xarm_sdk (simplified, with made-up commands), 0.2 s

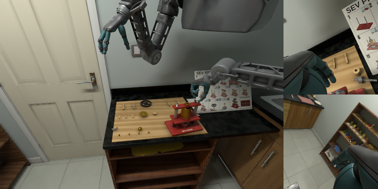R 412 -205 1342, 0 0 -100, 100 0 0, 96, tips 15 -12 123, 21 106 124, 4 106 125, -13 107 122. L 65 32 1079, -1 1 -100, 24 97 1, 27, tips 15 -26 125, 23 -68 126, 6 -68 126, -10 -40 66. Base. Camera 669 349 1465, -49 -70 -51, -81 58 -2
right.set_servo_cartesian([411.5, -205.4, 1341.8, -179.9, -0.1, 90.0])
right.set_gripper_position(850)
right.move_thumb(14.9, -12.0, 123.1)
right.move_index(21.1, 105.6, 124.2)
right.move_middle(3.9, 106.3, 125.3)
right.move_ring(-12.5, 106.7, 121.6)
left.set_servo_cartesian([65.0, 32.0, 1079.0, 179.5, -0.7, 166.3])
left.set_gripper_position(237)
left.move_thumb(14.9, -26.0, 124.5)
left.move_index(23.4, -67.8, 125.9)
left.move_middle(6.0, -67.7, 125.5)
left.move_ring(-9.9, -39.9, 66.1)
base.move(0.0, 0.0, 0.0)

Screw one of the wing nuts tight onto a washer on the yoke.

right.set_servo_cartesian([411.5, -205.6, 1341.9, -179.9, 0.0, 90.0])
left.set_servo_cartesian([63.4, 30.4, 1080.0, 179.9, -0.1, 192.3])
left.set_gripper_position(239)
left.move_thumb(14.9, -26.1, 124.5)
left.move_index(23.4, -67.7, 125.9)
left.move_middle(6.1, -67.5, 124.8)
left.move_ring(-9.9, -39.8, 65.4)
